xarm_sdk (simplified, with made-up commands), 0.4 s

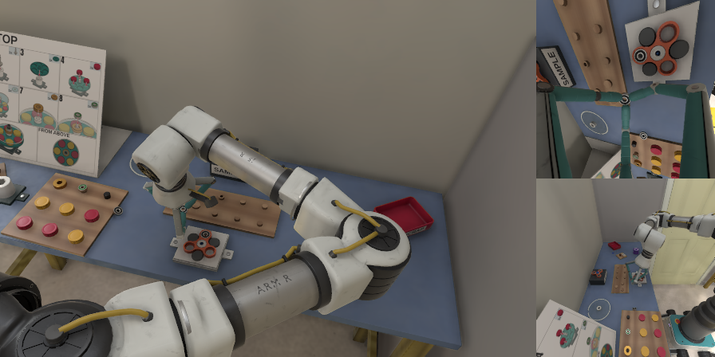R 511 -99 839, 36 10 -93, -77 60 -23, 14, tips 0 -13 166, 11 6 166, -13 7 167. Base. Camera -39 -403 1573, 70 15 -70, 28 -96 8
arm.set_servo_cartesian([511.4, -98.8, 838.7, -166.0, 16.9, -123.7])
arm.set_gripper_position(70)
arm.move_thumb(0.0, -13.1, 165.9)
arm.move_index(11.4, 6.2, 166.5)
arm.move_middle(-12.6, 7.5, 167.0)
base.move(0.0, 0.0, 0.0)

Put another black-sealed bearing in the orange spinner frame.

arm.set_servo_cartesian([445.5, -140.4, 818.6, -177.1, 3.6, -125.7])
arm.set_gripper_position(2)
arm.move_thumb(0.0, -1.7, 159.1)
arm.move_index(-4.0, -1.9, 157.5)
arm.move_middle(3.5, -3.0, 155.7)
